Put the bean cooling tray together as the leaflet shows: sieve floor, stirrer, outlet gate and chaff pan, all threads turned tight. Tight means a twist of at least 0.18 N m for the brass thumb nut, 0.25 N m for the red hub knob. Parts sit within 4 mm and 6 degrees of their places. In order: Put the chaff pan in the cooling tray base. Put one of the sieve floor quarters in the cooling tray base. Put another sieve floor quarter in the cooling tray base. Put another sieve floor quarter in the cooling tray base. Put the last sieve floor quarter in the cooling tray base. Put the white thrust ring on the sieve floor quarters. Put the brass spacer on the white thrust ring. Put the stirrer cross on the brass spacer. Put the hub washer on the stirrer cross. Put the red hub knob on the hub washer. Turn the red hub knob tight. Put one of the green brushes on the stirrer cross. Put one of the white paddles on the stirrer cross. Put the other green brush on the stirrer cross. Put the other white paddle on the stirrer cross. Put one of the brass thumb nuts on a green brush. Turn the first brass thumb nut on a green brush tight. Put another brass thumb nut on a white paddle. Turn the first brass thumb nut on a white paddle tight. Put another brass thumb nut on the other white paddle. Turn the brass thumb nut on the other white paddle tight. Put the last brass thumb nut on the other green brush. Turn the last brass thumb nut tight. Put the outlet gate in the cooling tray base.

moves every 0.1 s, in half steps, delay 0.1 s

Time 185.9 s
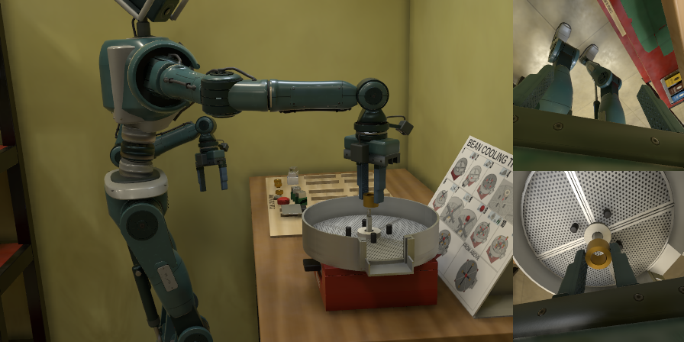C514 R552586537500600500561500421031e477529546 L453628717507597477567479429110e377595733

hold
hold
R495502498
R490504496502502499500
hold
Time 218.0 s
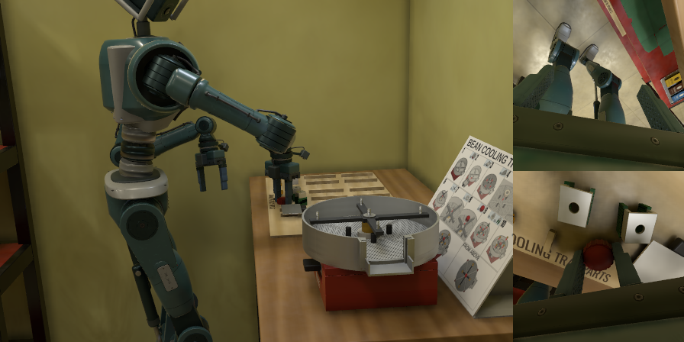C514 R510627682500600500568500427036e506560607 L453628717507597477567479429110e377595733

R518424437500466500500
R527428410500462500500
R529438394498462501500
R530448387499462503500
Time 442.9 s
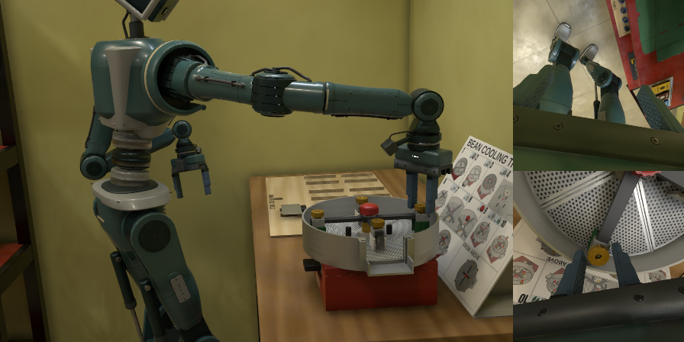C514 R578593537499600501440498580033e504529541 L438628703512597480584479449110e361595698

R500500500500492500500
R500500500500454500500
R500500500502412500500
R500500500502392500500
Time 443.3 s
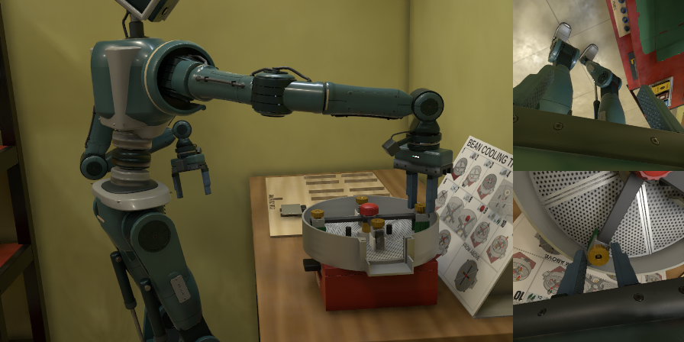C514 R578593537499600501424498565033e504529541 L438628703512597480584479449110e361595698

R500500500502388500500
R500500500502386500500
R500500500502386500500
R500500500502386498500e502492498
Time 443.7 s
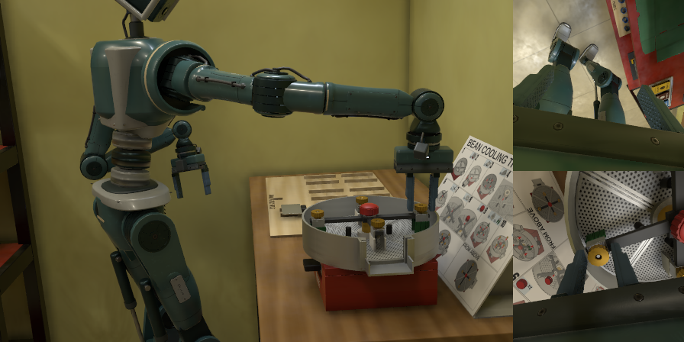C514 R578593537498600501401498489033e504529541 L438628703512597480584479449110e361595698

R500500500502386498500
R500498500502386500500
R500500500502386500500
R500500500502386500500
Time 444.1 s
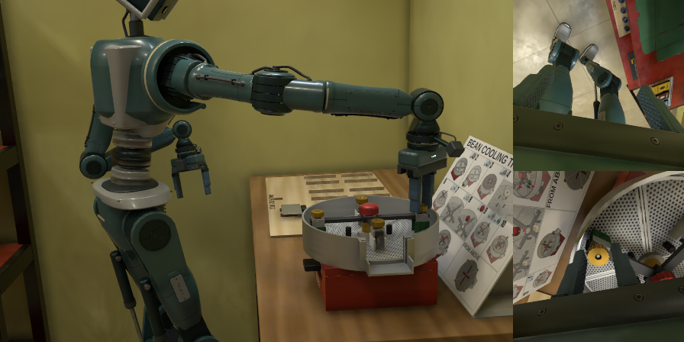C514 R578592537498600501441500419033e504528541 L438628703512597480584479449110e361595698

R500500500502386498500
R500500500502386500500
R500500500502384500500
R500500500502384500500
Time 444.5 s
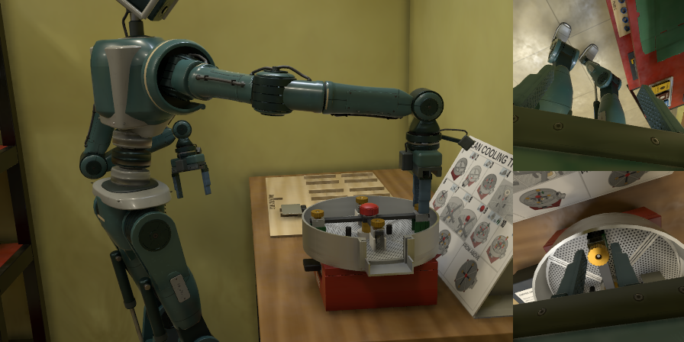C514 R578592537498600501520501402033e504529541 L438628703512597480584479449110e361595698

R500500500502386498500
R500500500502388500500
R500500500502386500500
R500500500502384500500
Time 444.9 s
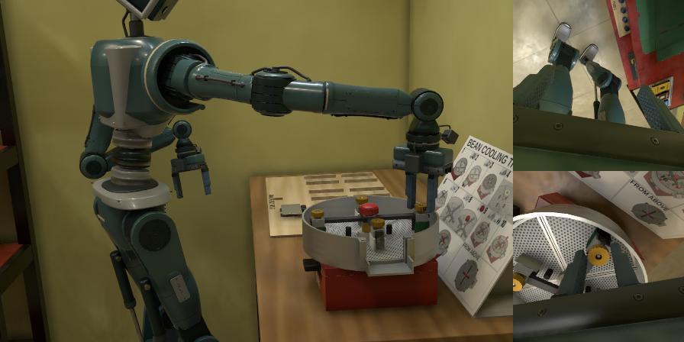C514 R578592537499600501591502458033e504529541 L438628703512597480584479449110e361595698

R500500500502386500500
R500500500502386500500
R500500500502386500500
R500500500502386500500
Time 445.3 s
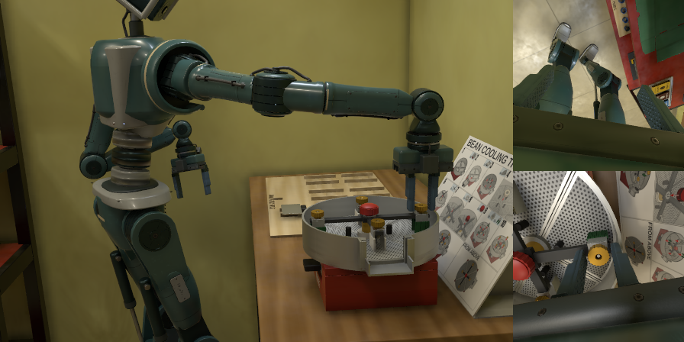C514 R578593537499600501596501529033e504529541 L438628703512597480584479449110e361595698

R500500500502394500481
R500502500502432500500
R500500500500474500500
R500500500
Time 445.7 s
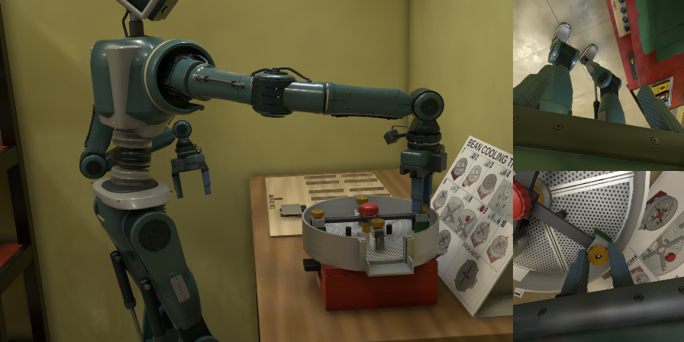C514 R578592537499600501562500579025e504529541 L438628703512597480584479449110e361595698

R500500500500508500500
R500500500500546500500
R500500500498588500500
R500500500498610500500
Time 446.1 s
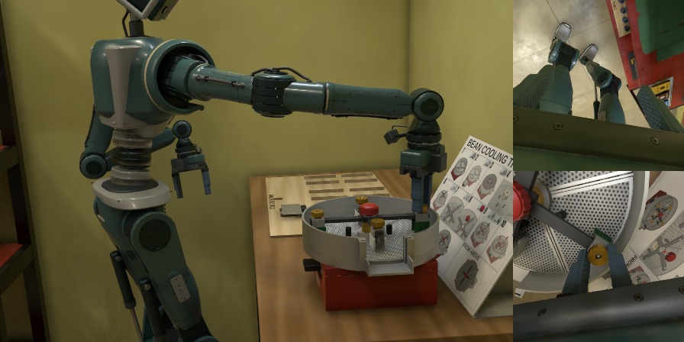C514 R578593537499600501583500555024e504529541 L438628703512597480584479449110e361595698

R500500500498614500500
R500500500498616502500
R500500500498614502500e502494500
R500500500496614502500
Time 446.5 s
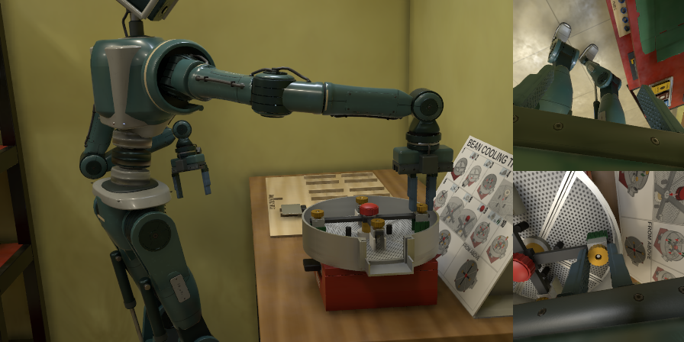C514 R578593537499600502599501486024e503529541 L438628702512597480584479449110e361595698

R500500500496614502500
R500500500498614502500
R500500500498614500500
R500500500498614500500
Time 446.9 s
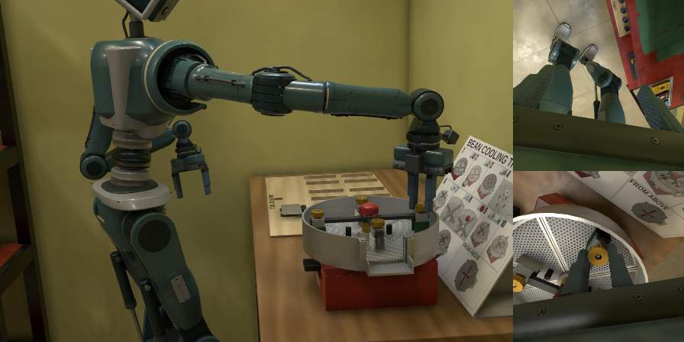C514 R578593537499600501548502412024e504529541 L438627703512597480584479449110e361595698

R500500500498614500500
R500500500498614500500
R500500500498616502500
R500500500496614502500
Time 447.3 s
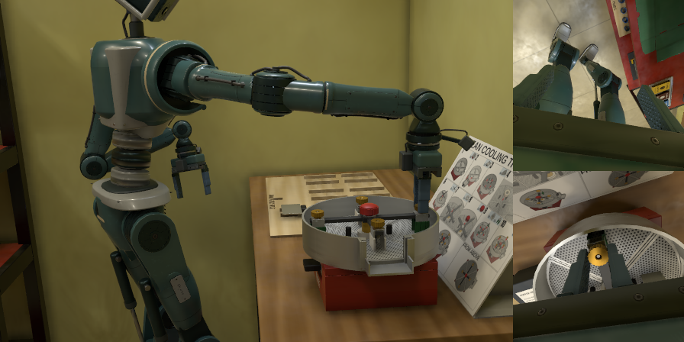C514 R578593537499600502478502403024e504529541 L438628703512597480584479449110e361595698

R500500500496614502500
R500500500496614500500
R500500500496616500500
R500500500498614502500
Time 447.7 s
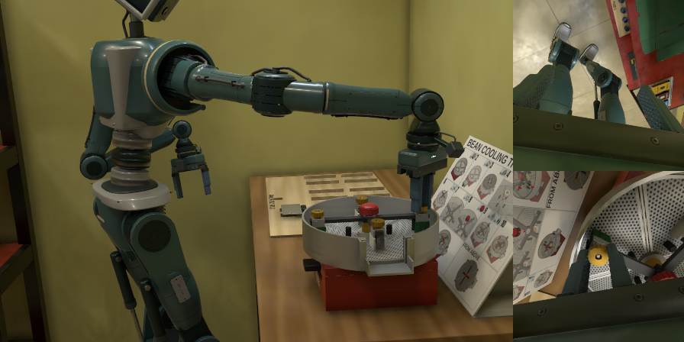C514 R578593537499600501413500450024e503529541 L438627702512597480584479449110e361595698

R500500500498614502500
R500500500498616502500
R500500500498614502500
R500500500498614502500
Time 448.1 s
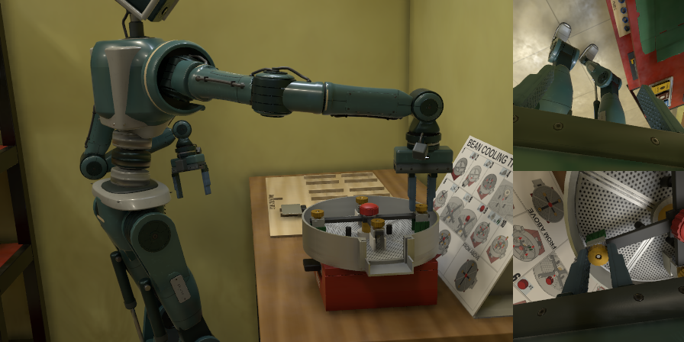C514 R578593537499600501408499540024e503529541 L438628703512597480584479449110e361595698

R500500500498608502500e504496502
R500500500498570502500
hold
hold
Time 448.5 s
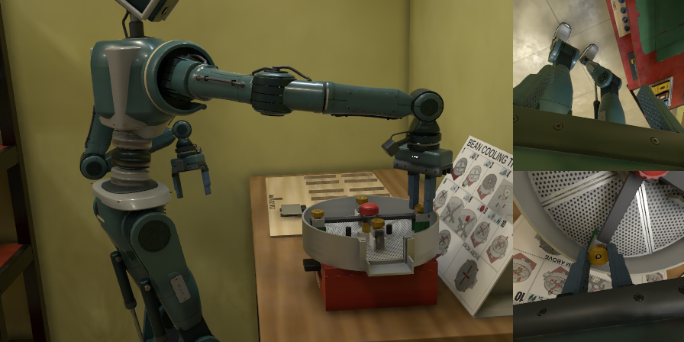C514 R578593537499600501440498580024e504529541 L438628703512597480584479449110e361595698

R500500500500500500500
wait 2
R500500500500500500510
R500500500500500500509
hold
